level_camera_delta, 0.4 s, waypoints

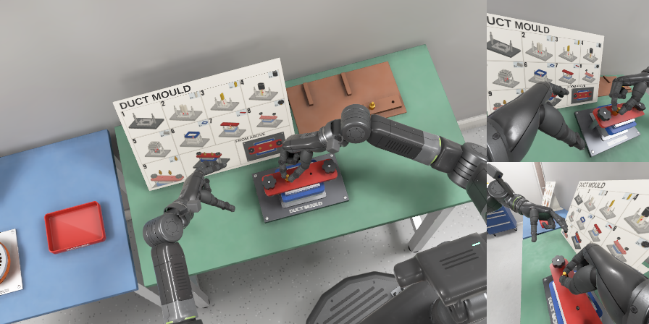R -34 1518 510, -33 73 -59, -89 -4 46, 0, tips 17 37 124, 16 55 125, 6 45 63, -10 42 56, -22 42 51. L -190 1500 478, 72 67 18, 24 0 -97, 96, tips 15 11 123, 24 -102 125, 6 -105 125, -10 -40 66, -21 -39 59. Base. Camera 1641, -9 94 34, 100 10 0

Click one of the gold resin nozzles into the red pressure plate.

R500500499500500499500t498514495i502487494m500500500r500500500l500500500 L499501501500500500499t500500501i499499499r500500500l500500500 B500500500
